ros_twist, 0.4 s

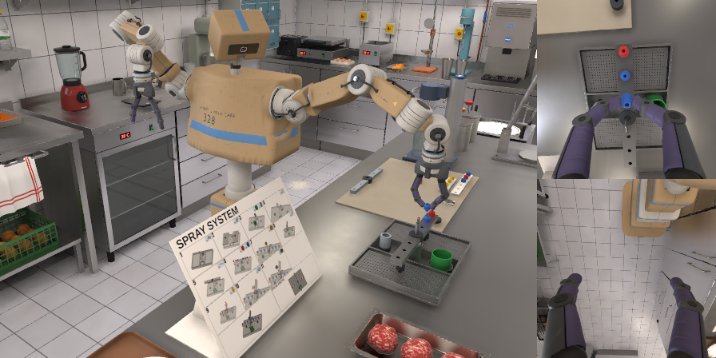R 289 -192 289, 0 0 -100, 0 100 0, 126, tips 0 -74 146, 0 74 147. L 106 773 167, -12 1 -99, 2 100 0, 12, tips 0 15 146, 0 -13 146. Base. Camera 1382 1070 774, -76 -51 -40, -56 83 1

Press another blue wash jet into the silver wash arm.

right_twist: {linear: {x: -0.003, y: 0.000, z: 0.001}, angular: {x: 0.00, y: 0.00, z: 0.00}}
right_gripper: {position: 0.126}
right_thumb: {thumb_x: 0.000, thumb_y: 0.000, thumb_z: 0.000}
right_index: {index_x: 0.000, index_y: 0.000, index_z: 0.000}
left_twist: {linear: {x: -0.002, y: 0.000, z: 0.000}, angular: {x: 0.00, y: 0.00, z: 0.00}}
left_gripper: {position: 0.000}
left_thumb: {thumb_x: 0.000, thumb_y: 0.000, thumb_z: 0.000}
left_index: {index_x: 0.000, index_y: 0.000, index_z: 0.000}
cmd_vel: {linear: {x: 0.033, y: 0.000}, angular: {z: 0.000}}
